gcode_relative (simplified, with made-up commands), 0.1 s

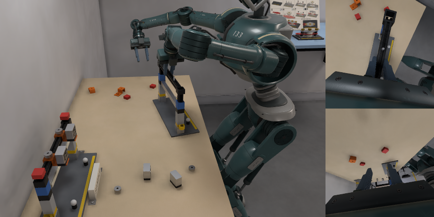R 497 -429 141, -13 64 -76, -98 -21 0, 44. L 381 -53 219, 8 -35 -93, -98 -21 0, 19. Base. Camera 477 1141 734, -5 -86 -51, -100 6 -1

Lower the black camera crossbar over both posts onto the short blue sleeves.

T2 G91 G1 X0.0 Y0.1 Z-1.7 A0.0 B0.0 C0.0 S0.0
